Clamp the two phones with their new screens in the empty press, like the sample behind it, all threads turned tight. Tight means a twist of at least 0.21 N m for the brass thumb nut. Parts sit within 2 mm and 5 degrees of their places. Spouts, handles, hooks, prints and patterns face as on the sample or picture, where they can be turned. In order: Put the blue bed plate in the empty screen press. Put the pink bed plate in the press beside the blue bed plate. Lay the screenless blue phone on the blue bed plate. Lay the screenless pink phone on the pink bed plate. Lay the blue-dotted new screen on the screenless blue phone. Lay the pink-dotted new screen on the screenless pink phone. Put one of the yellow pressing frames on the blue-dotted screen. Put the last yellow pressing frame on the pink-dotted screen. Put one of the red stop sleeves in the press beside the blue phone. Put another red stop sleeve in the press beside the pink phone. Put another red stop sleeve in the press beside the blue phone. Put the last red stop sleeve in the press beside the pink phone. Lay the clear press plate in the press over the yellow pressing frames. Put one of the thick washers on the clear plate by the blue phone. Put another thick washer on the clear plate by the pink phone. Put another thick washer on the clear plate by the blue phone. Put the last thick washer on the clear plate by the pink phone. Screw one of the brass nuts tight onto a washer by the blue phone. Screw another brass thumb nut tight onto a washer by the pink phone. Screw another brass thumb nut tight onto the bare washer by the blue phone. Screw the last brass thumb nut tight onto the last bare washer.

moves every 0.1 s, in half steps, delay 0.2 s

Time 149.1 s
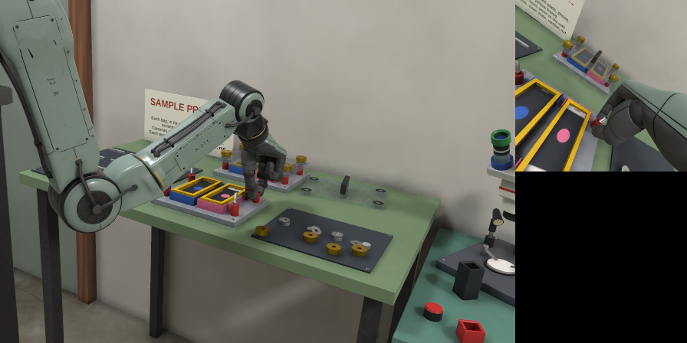C518 R507598515501600502552498585003t520541649i521573650m508553578r487550569e433579439

Rt501499500
hold
Rt501499500i500501500
Rt500497500i499503500
Rt500494500i499505500m500500502r500499503
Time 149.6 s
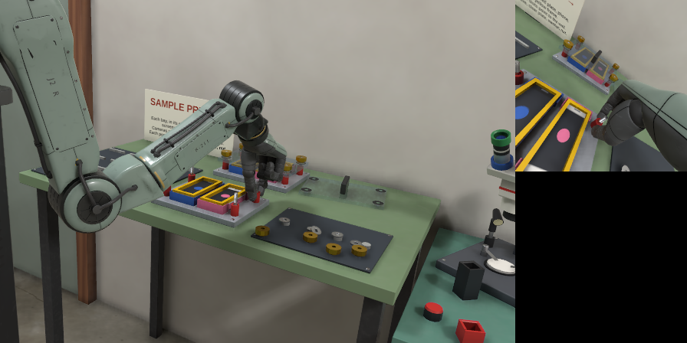C518 R507598515501600502552498585005t520539649i521574650m508553578r487550569e433579439

Rt499495500m500501505r500499506
Ri500502500m500499505r500498507
R500496500m500500503r500499507
R500480500m500498505r500499505
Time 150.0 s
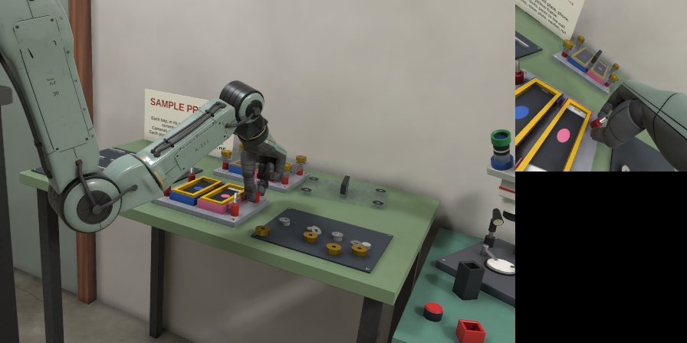C518 R507598515501600502552498585013t520534649i520579650m508554581r487549573e433579439

R500462500m500498505
R502448502
R511442507m499500503r500500501
R530450519500496500500
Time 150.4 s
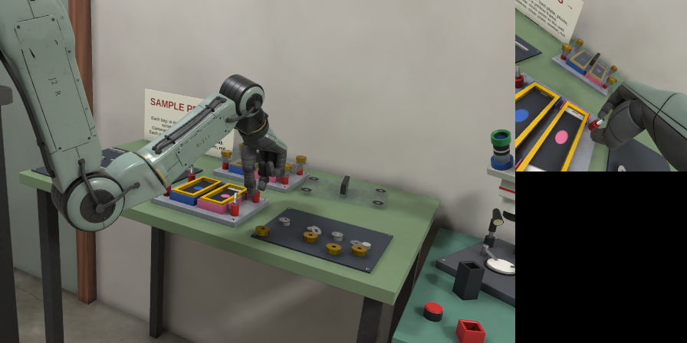C518 R507593515501600502552498585012t520534649i521579650m508551587r487548579e436578441

R554460532498494502500t500498500i500501500m500501502
R575474544498492502500t499495500i499504500m500501501
R586484553500488500500t500492500i499507500m500501501
R590490555500488498500t500490500i499510500
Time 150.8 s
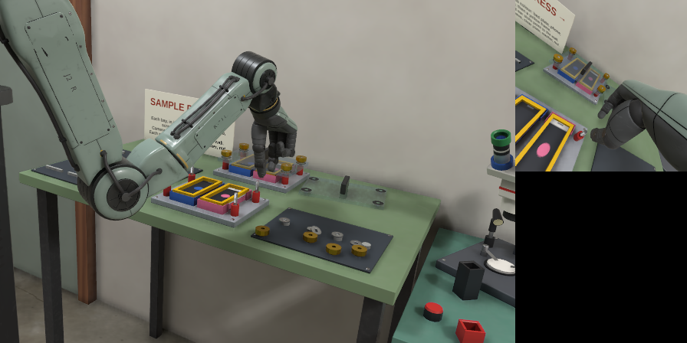C518 R513583519501600502550498587013t520534649i521580650m508551589r487548580e445575448

R588496555500490498500t500489500i499511500
R586504551502490500500t500488500i500511500
R582512549502492500500t500488500i500511500
R575516544502492498500t500488500i500511500
